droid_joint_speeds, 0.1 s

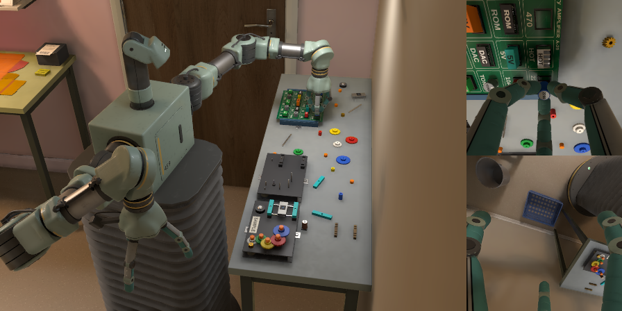R joints 170 77 -132 113 -134 164 53, 285 -443 321, 0 0 -100, 0 100 0, 142, tips 0 -82 147, 71 41 147, -71 41 147. L joints 85 87 -89 74 -122 104 -5, 359 667 57, 0 -1 -100, 76 65 0, 12, tips 0 13 146, 12 -7 146, -13 -8 146. Torso joints 342. Base. Camera 788 -1107 1164, -33 74 -59, 92 38 -4

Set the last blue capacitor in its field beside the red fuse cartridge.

[0.00, 0.00, 0.00, 0.00, 0.00, 0.00, 0.00, 0.00, 0.000, 0.000, 0.000, 0.000, 0.000, 0.000, 0.000, 0.000, 0.000, 0.00, -0.01, 0.01, 0.02, -0.01, 0.01, 0.02, 1.00, 0.000, 0.000, 0.000, 0.000, 0.000, 0.000, 0.000, 0.000, 0.000, 0.000, 0.000, 0.000, 0.00]
